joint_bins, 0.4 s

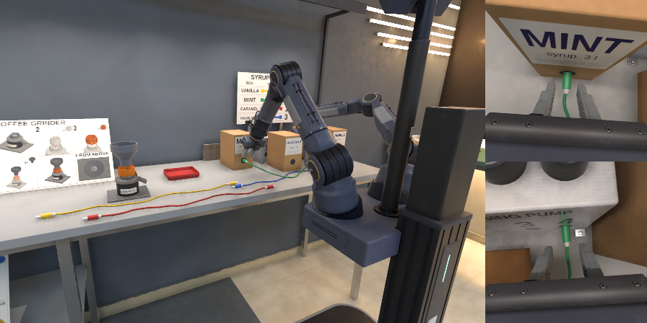R joints 10 55 35 64 -67 59 35, 699 -182 977, 43 -8 -90, -1 -100 8, 39. L joints -14 38 -11 92 -45 23 42, 634 185 970, 56 3 -83, 6 -100 0, 32. Torso joints 523. Base. Camera -521 820 1293, 85 -45 -26, -46 -89 3

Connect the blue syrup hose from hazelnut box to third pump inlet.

134 105 138 152 151 149 165 186 108 115 108 145 115 136 172 75 128 128 128 128
